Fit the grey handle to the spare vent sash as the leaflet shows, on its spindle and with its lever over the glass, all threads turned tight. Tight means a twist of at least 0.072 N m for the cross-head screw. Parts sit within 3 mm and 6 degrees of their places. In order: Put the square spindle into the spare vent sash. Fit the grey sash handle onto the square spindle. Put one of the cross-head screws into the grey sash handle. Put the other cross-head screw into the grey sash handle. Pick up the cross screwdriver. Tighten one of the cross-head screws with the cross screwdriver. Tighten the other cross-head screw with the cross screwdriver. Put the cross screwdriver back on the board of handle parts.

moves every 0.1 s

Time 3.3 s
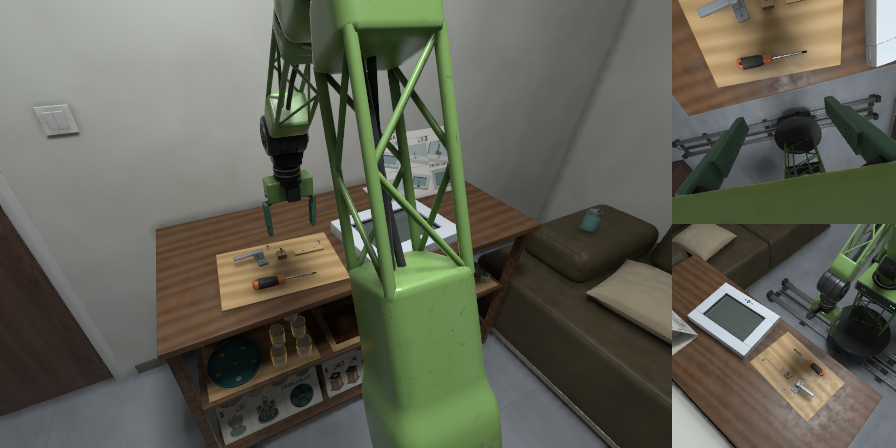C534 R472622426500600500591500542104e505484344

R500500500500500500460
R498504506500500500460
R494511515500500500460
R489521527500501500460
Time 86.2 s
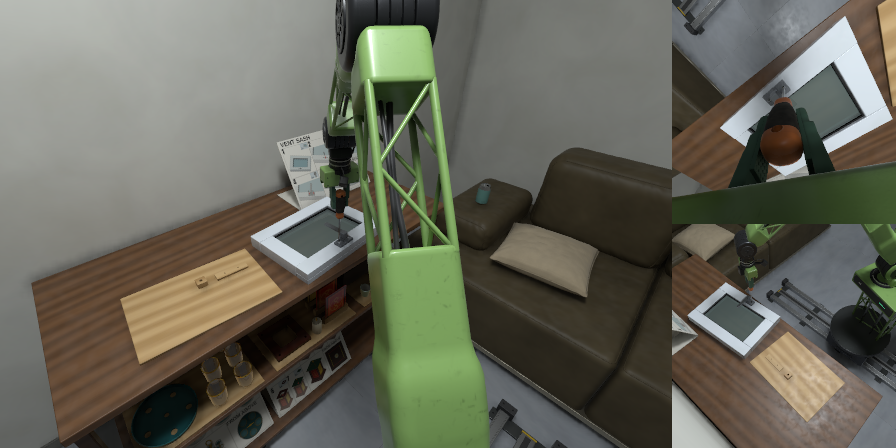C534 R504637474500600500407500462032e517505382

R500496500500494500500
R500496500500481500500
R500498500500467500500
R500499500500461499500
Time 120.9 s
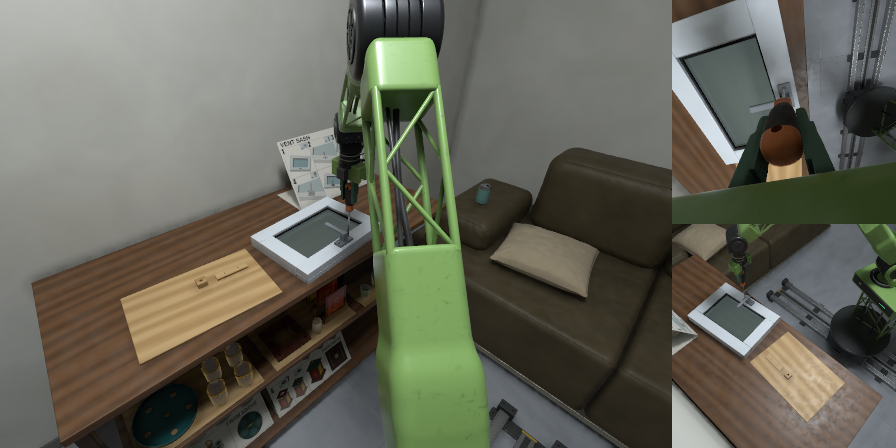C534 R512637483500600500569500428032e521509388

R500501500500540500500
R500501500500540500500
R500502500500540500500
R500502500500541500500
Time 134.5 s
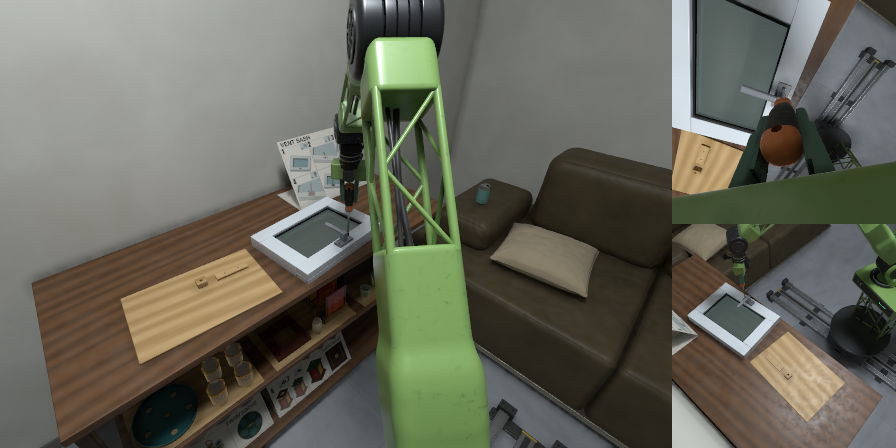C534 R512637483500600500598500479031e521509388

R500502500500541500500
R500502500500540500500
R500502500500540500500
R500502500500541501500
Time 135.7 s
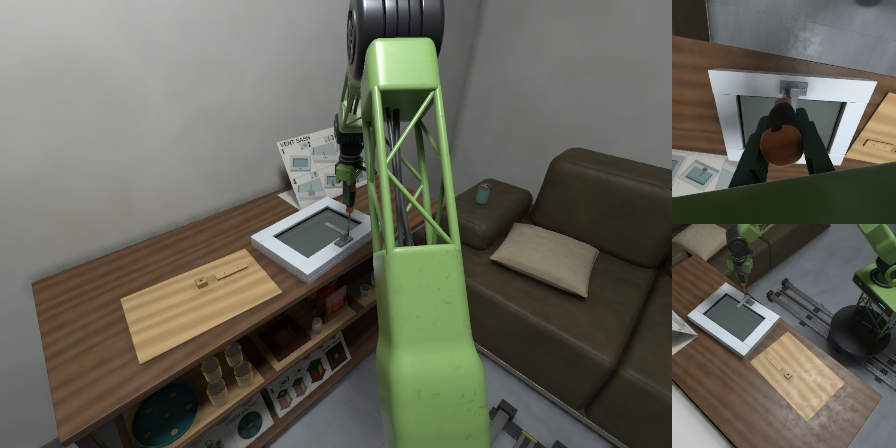C534 R512637483500600500453500412031e521509388

R500502500500540500500
R500502500500541500500
R500502500500541500500
R500502500500530500500
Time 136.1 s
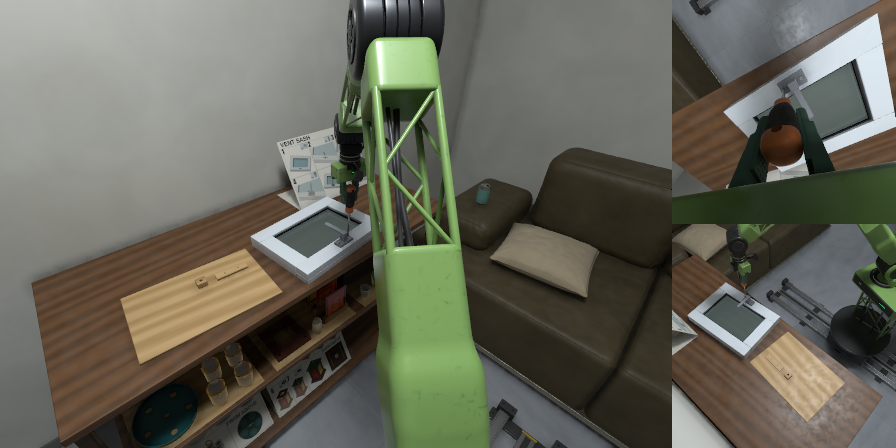C534 R512637483500600500411500455031e521509388

R500502501500513500500
hold
hold
R500499500500499500500
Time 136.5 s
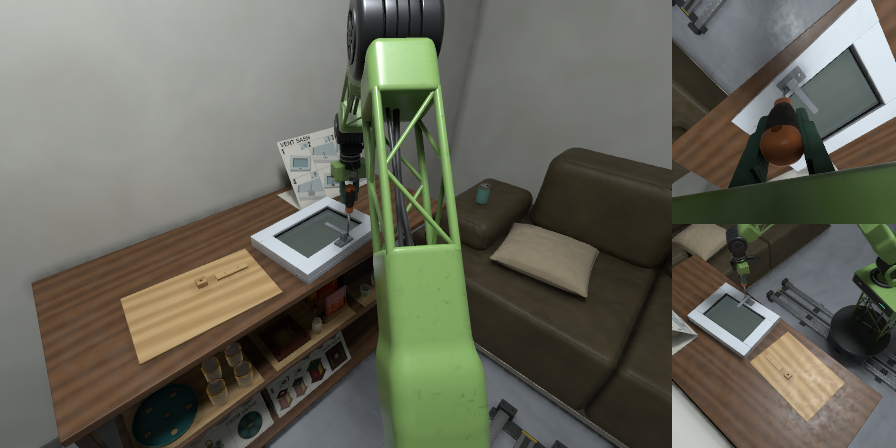C534 R512637483500600500406500465032e521509388

R500496500500494500500
R500496500500481500500
R500498500500468500500
R500500500500462500500
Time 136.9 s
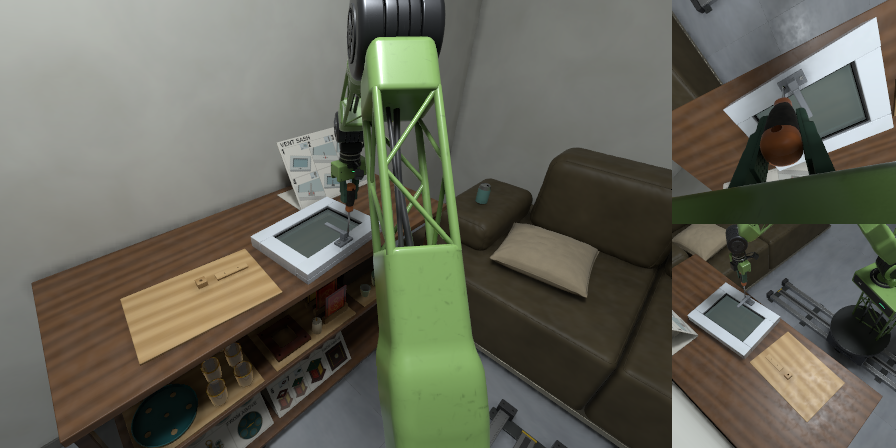C534 R512636483500600500420500440032e521509387

R500500500500460500500
R500499500500460500500
R500500500500461500500
R500500500500461500500
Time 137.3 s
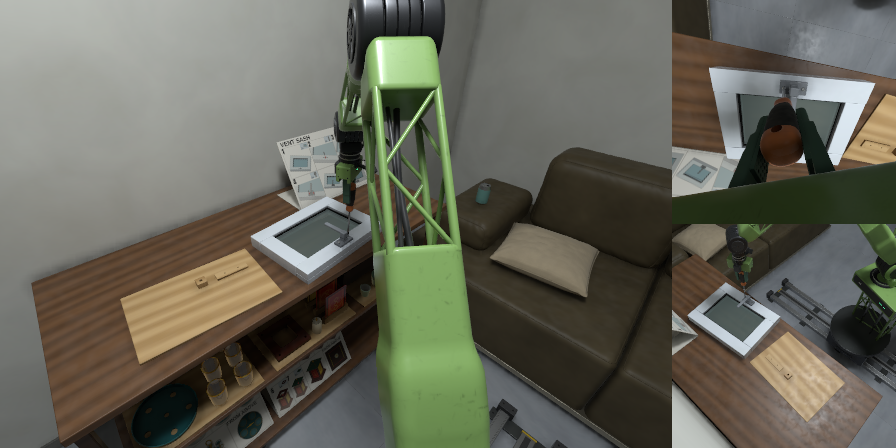C534 R512636483500600500469500405032e521509387

R500500500500461500500
R500500500500461500500
R501499500500461500500
R501500500500461500500
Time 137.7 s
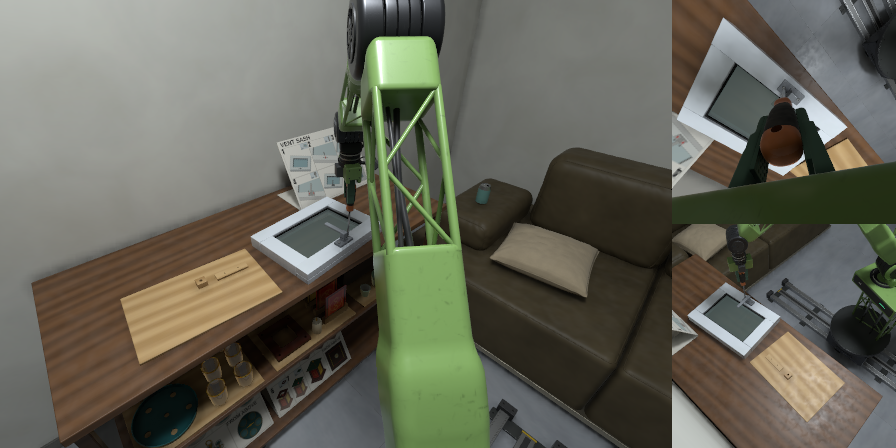C534 R512636483500600500529500404032e521509387

R500500500500461500500
R500500500500460500500
R500500501500460500500
R500499500500461500500
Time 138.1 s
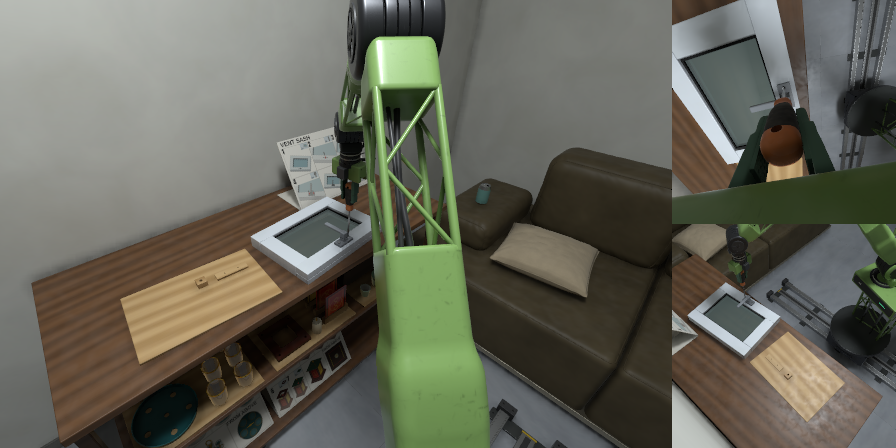C534 R512636483500600500579500438032e521509387

R500500500500461500500
R500500500500461500500
R500500500500461500500
R500499500500461500500
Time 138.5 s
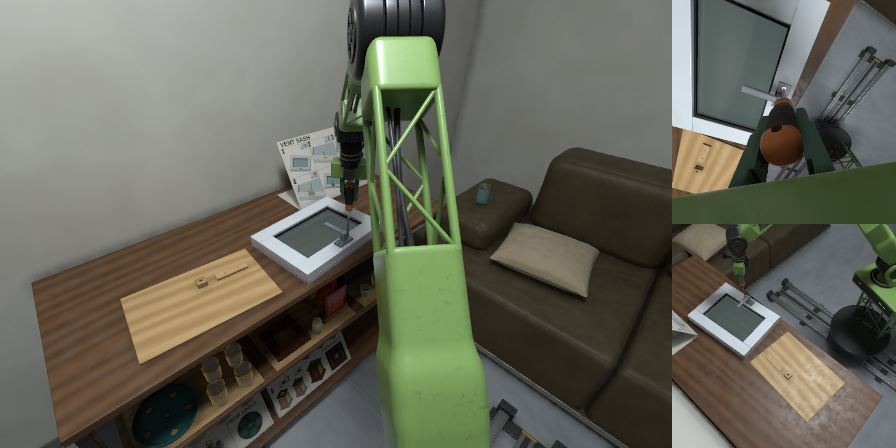C534 R512636483500600500600500494032e522509387

R500499500500461500500
R499500500500460500500
R500500500500460500500
R500500500500461500500
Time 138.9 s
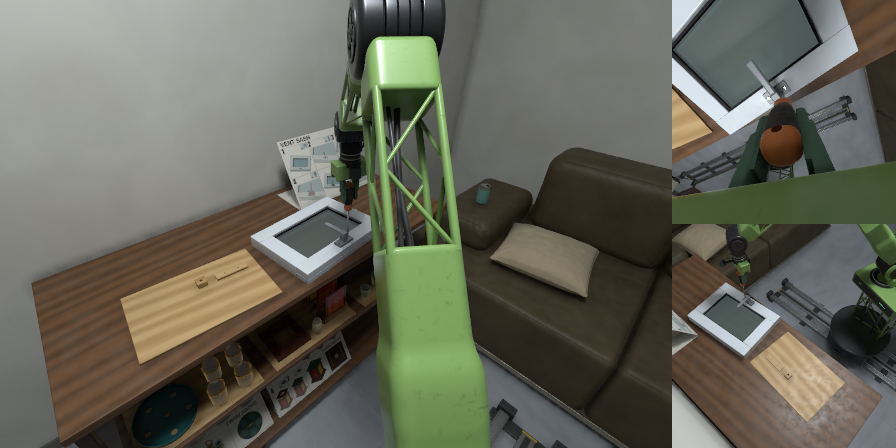C534 R512636483500600500585500553032e522509387

R500500500500461500500
R500500500500461500500
R500500500500461500500
R500500500500461500500
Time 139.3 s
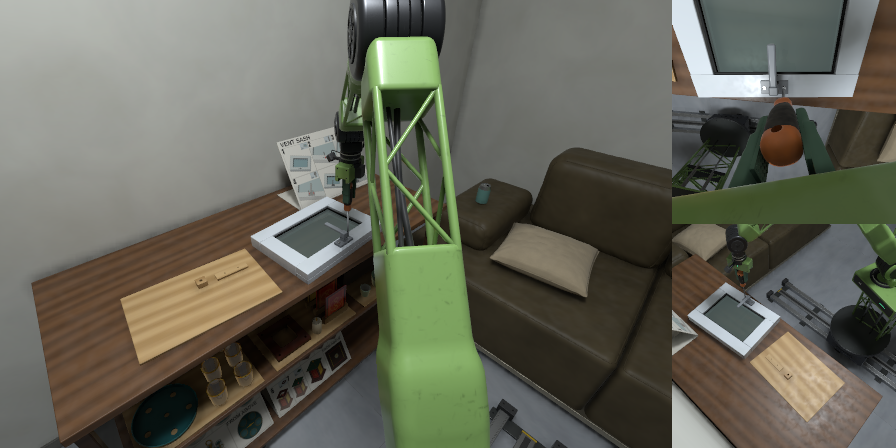C534 R512636483500600500540500592032e522509387

R500500500500460500500
R500500500501460500500
R500500500501461500500
R500499500500462500500
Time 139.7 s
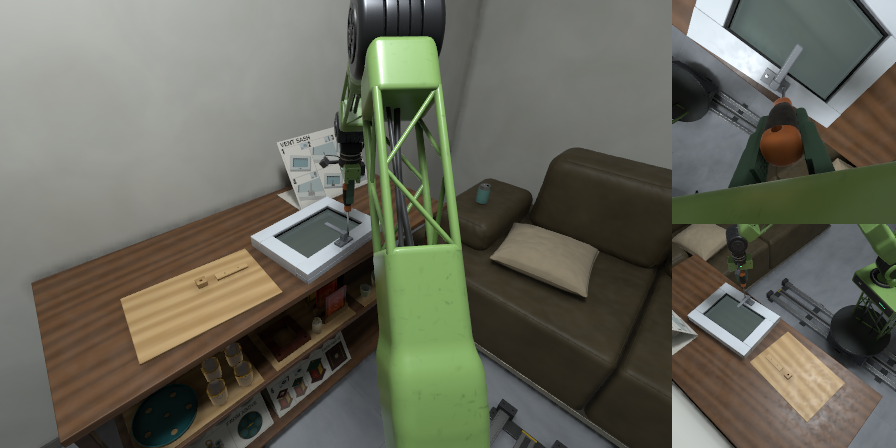C534 R512636483500600500480500598032e522509387

R499502500500474500500
R500505500500492500500
R500504500500513500500
R500502500500530500500
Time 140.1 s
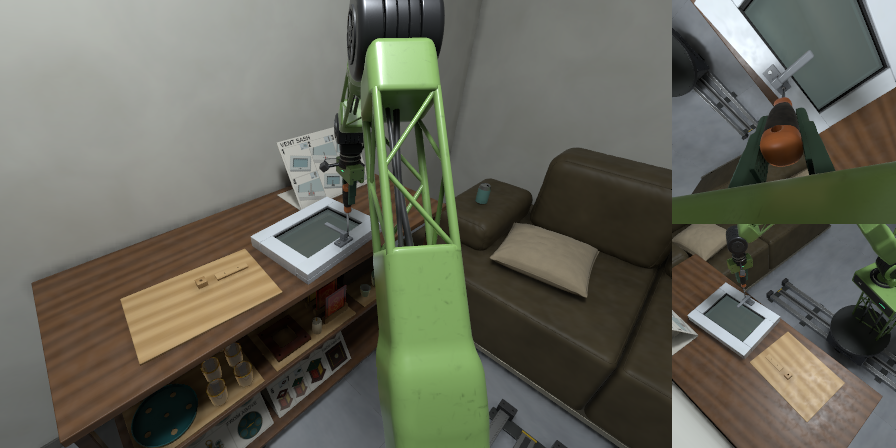C534 R511637483500600500466500594032e521509388

R500502500500538500500
R500502500500540500500
R500502500500540500500
R500502500500541500500
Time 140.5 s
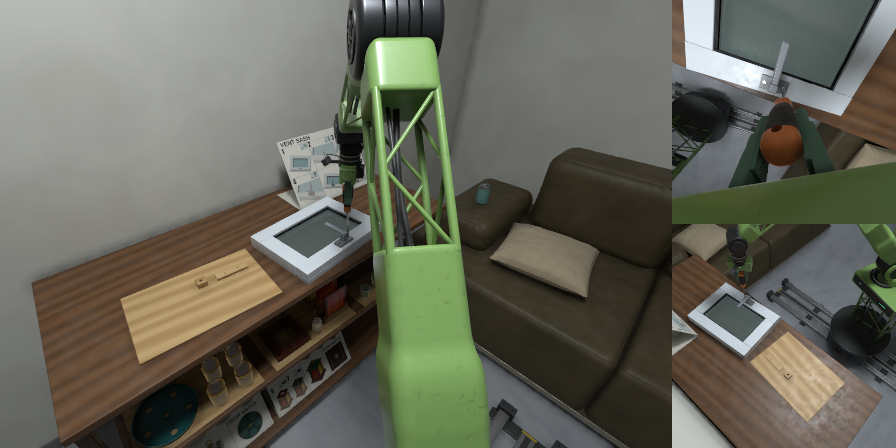C534 R511637483500600501524499597031e521509388

R500502500499541500500
R500502500499541500500
R500502500500541500500
R500502500500540500500
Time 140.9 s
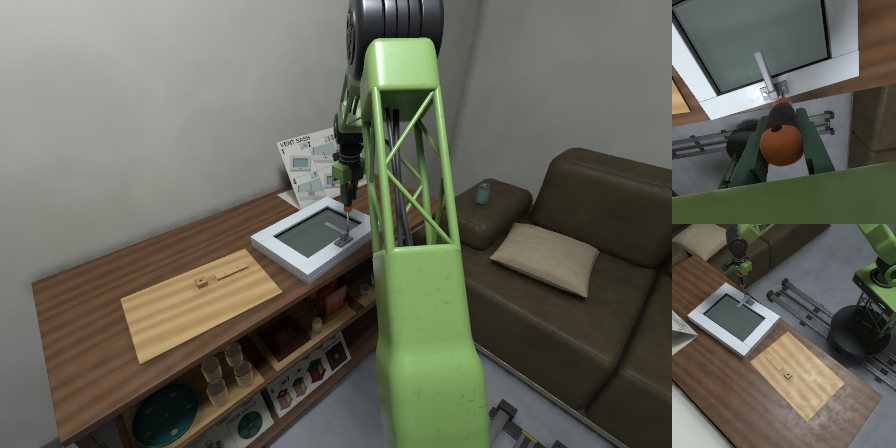C534 R511637483500600500576500565031e521509388

R500502500500540500500
R500502500500541501500
R500502500500541501500
R500502500500540500500
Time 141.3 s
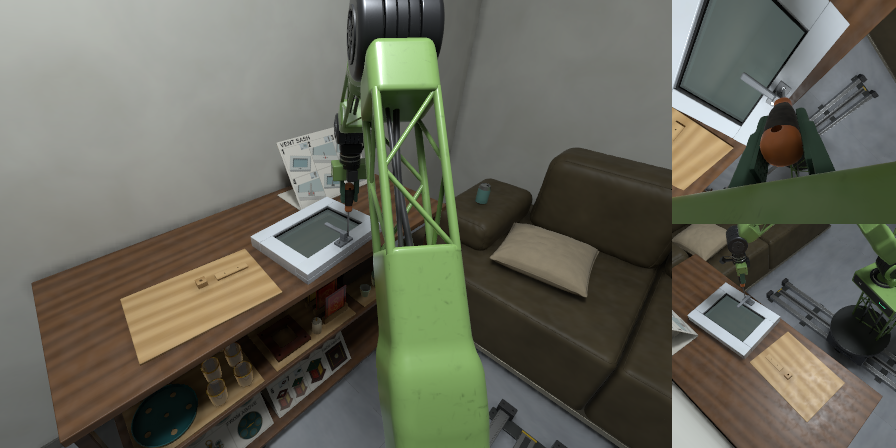C534 R512637483500600500600500509031e521509388

R500502500500540500500
R500502500500541501500
R500502500500541501500
R500502500500541500500
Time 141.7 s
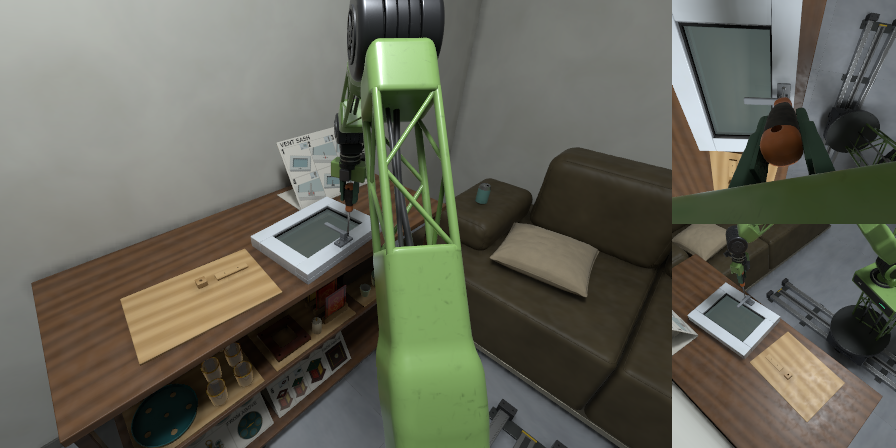C534 R512637483500600500587500450031e521509388

R500502500500541500500
R500502500500540500500
R500502500500540500500
R500502500500541500500
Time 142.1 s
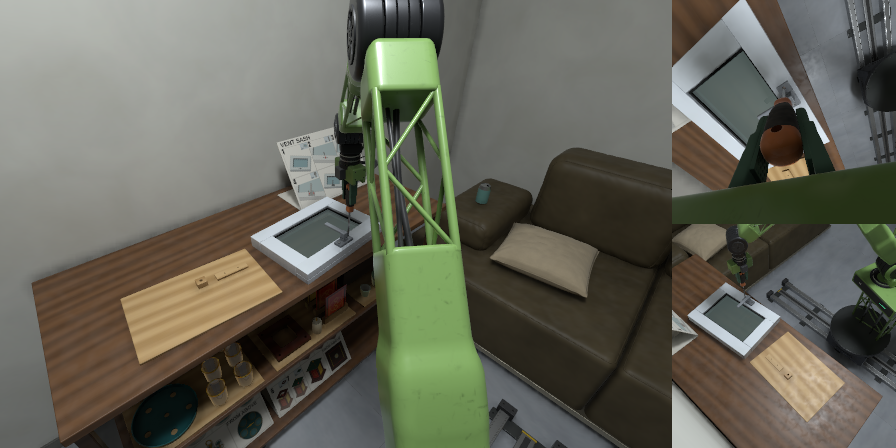C534 R512637483500600500542500409031e521510388

R500502500500541500500
R500502500500541500500
R500502500500541500500
R500502500501540500500
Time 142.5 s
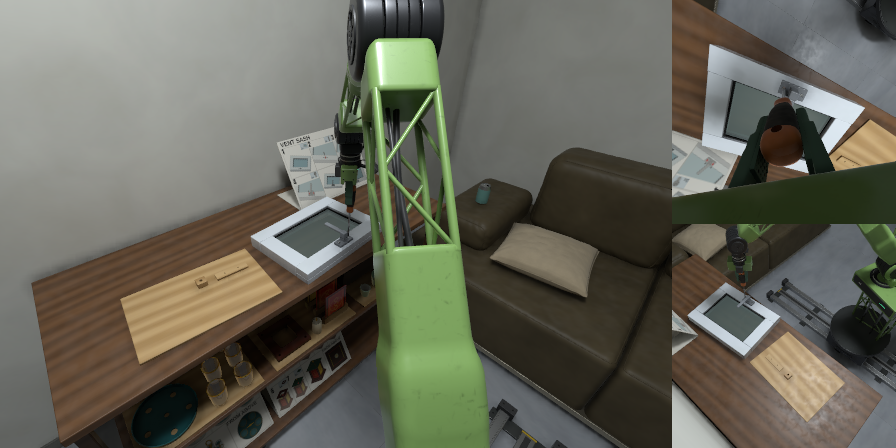C534 R512637483500600500482500402031e521510388

R499502500501540500500
R499502500500541500500
R500502500500541500500
R500502500500541500500
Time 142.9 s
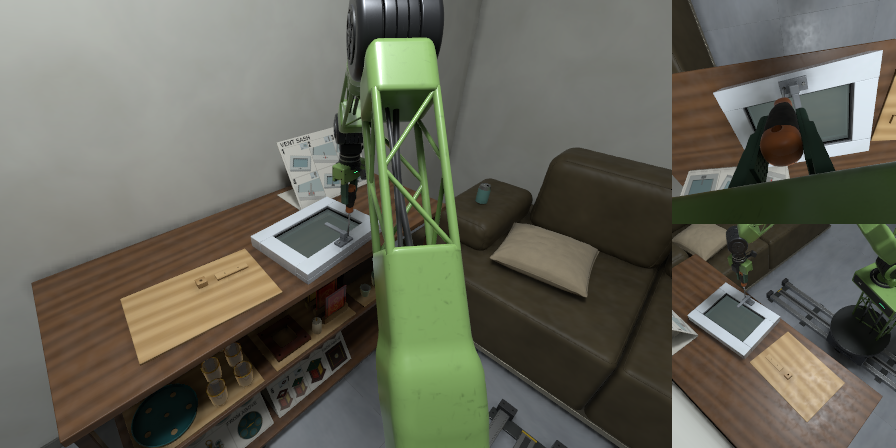C534 R512637483500600500429500430031e521509388

R500502500500540500500
R500502500500530500500
R500502500500514500500
hold
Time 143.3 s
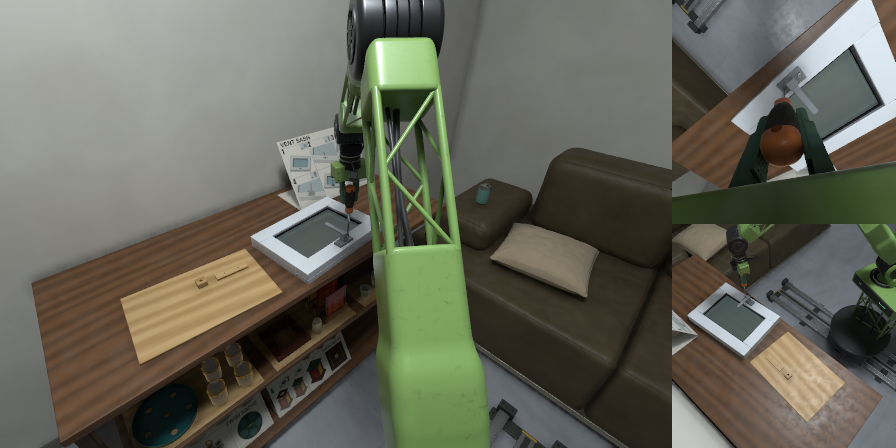C534 R511637483500600500406500465031e521509388

hold
hold
R500499500500498500500
R500496500500494500500
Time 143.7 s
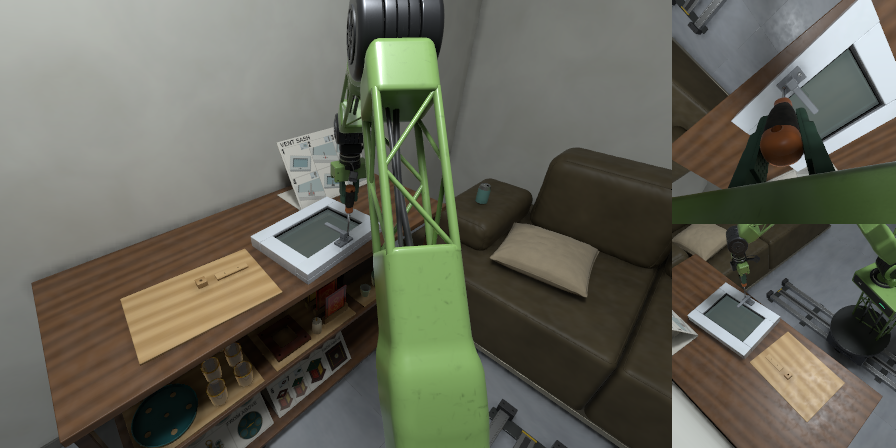C534 R511637483500600500407500464032e521509388

R500496500500481500500
R500498500500468500500
R500500500500462500500
R500500500500461500500
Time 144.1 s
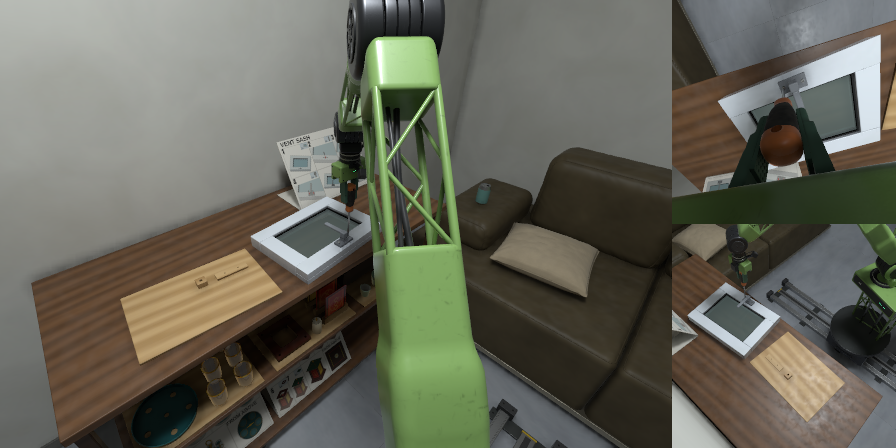C534 R511636483500600500430500429032e521509387

R500500500500461500500
R500500500500461500500
R501499500500460500500
R501499500500460500500
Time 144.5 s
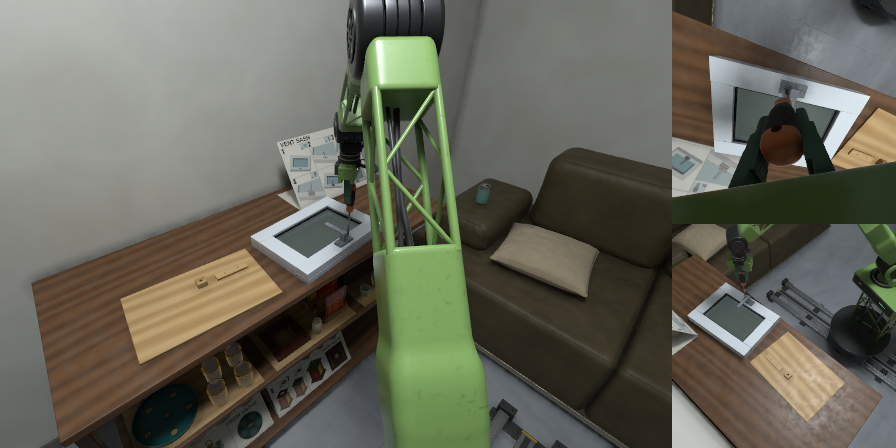C534 R512636483500600500484500401032e521509387

R500500501500461500500
R500500501500461500500
R500500500500461500500
R500500499500461500500
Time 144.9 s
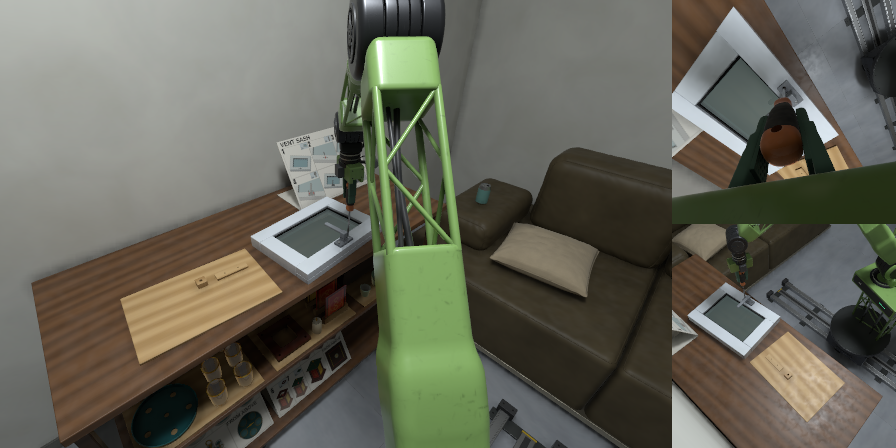C534 R512636483500600500543500410032e521509387

R500500500500461500500
R500500500500461500500
R500500500500461500500
R500499500500460500500
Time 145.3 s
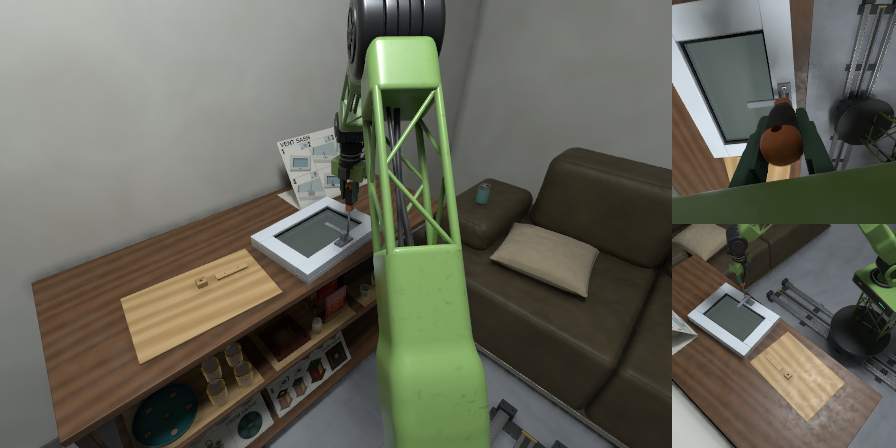C534 R512636483500600500587500450032e521509387

R500500501500460500500
R500500500500461500500
R500500500500461500500
R500499500500461500500
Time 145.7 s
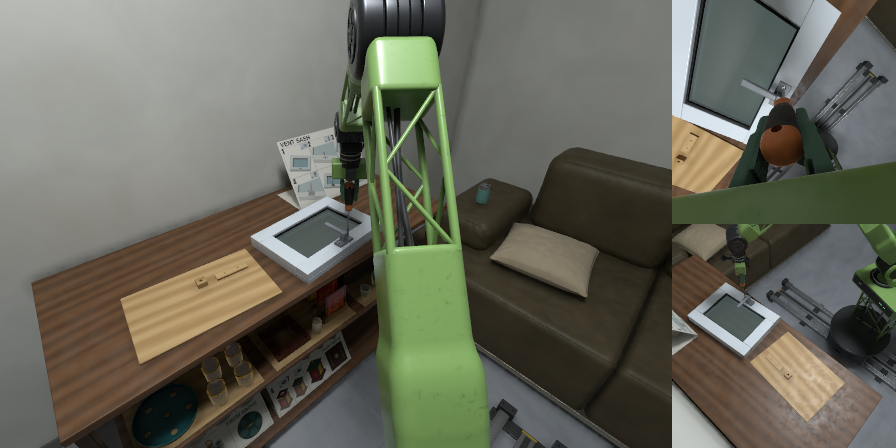C534 R512636483500600500600500509032e522509387

R500500500500461500500
R500500500500461499500
R500500500500460499500
R499500500500460500500
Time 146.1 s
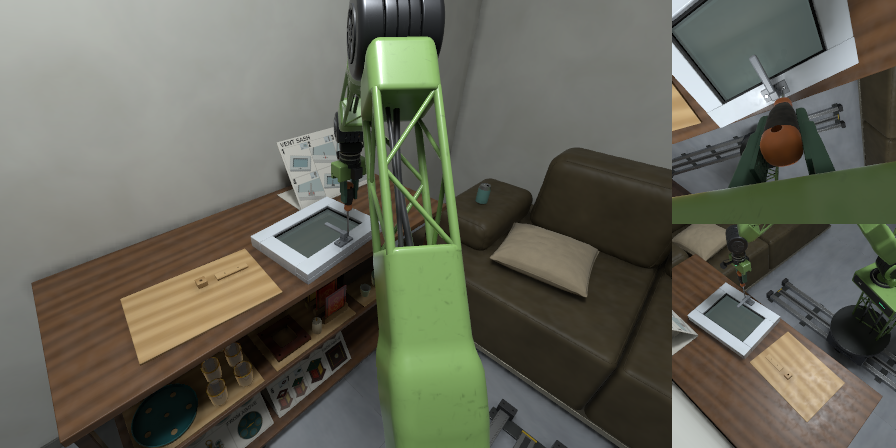C534 R512636483500600500576500565032e521509387

R500500500500461500500
R500499500500461500500
R500499500500461500500
R500500500500461500500
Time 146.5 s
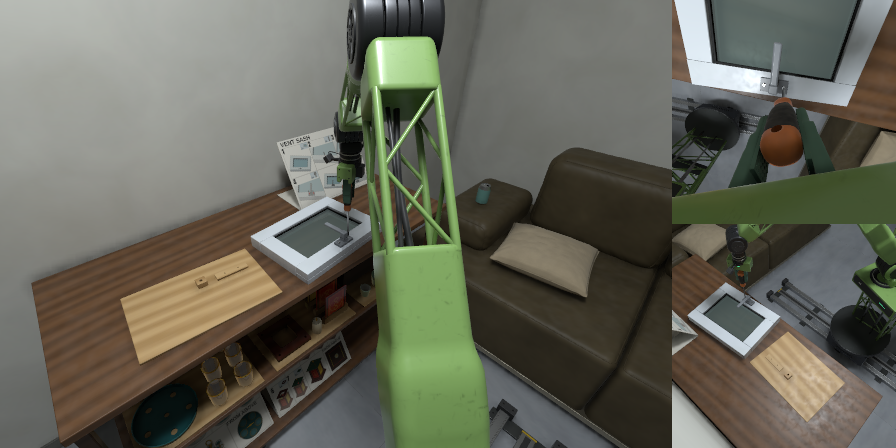C534 R511636483500600500525500597032e521509387

R500500500500461500500
R500500500500461500500
R500500500500462500500
R500502500500474500500
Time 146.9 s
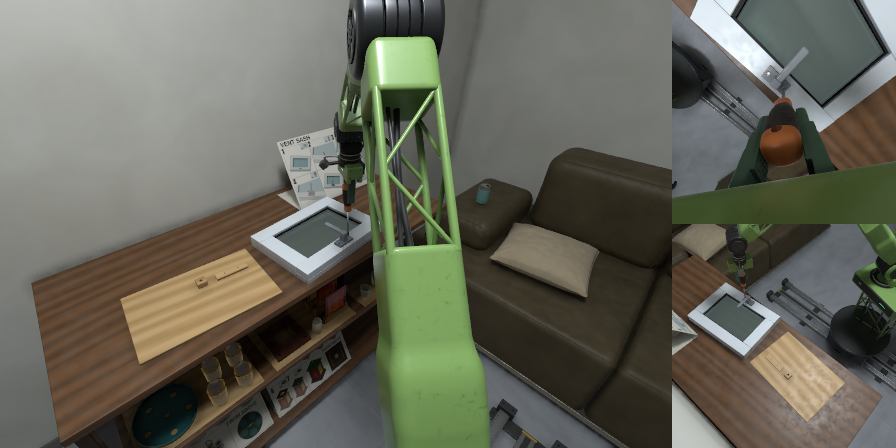C534 R511636483500600500466500594032e521509387

R500505500
R500505500500512500500
R500502500500530500500
R500502500500538500500
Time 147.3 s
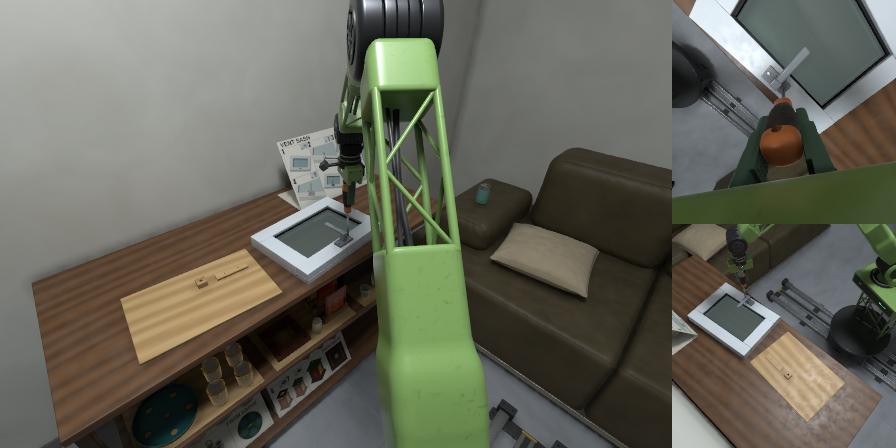C534 R511638483500600500479500598032e521510388

R500502500500540500500
R500502500500541500500
R500502500500541500500
R500502500500541500500
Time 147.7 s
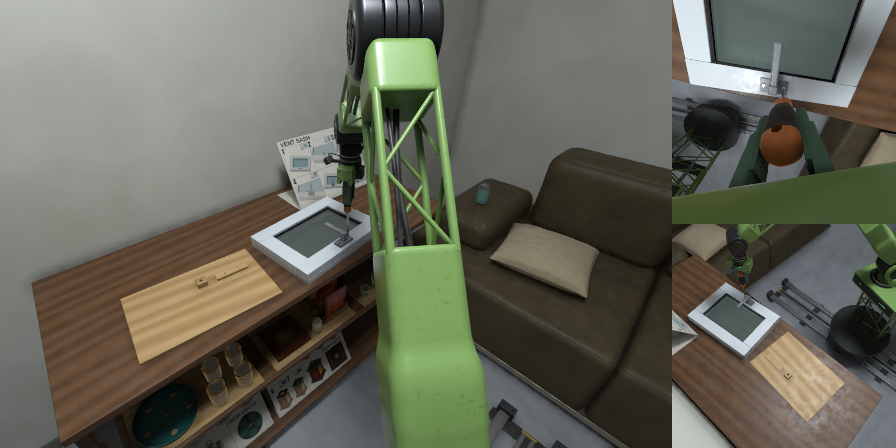C534 R511638483500600500539500592031e521509388

R500502500500541500500
R500502500500540500500
R500502500500540500500
R500502500500541500500
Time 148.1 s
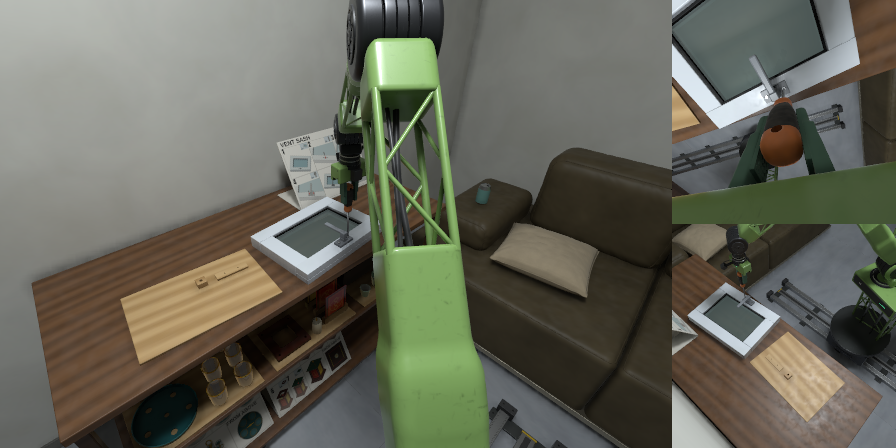C534 R511638483500600500585500553031e521509388

R500502500500541500500
R500502500500540501500
R500502500500540501500
R500502500500541500500
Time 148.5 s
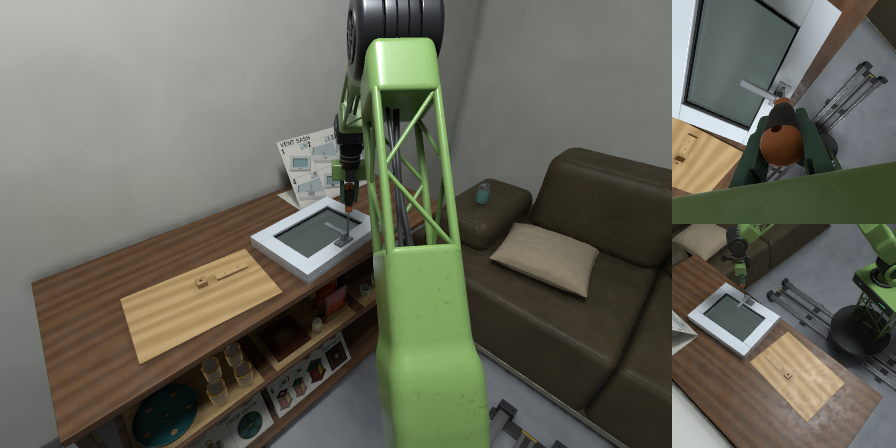C534 R512638483500600500600500494031e521509388

R500502500500541500500
R500502500500540501500
R500502500500540501500
R500502500500541500500
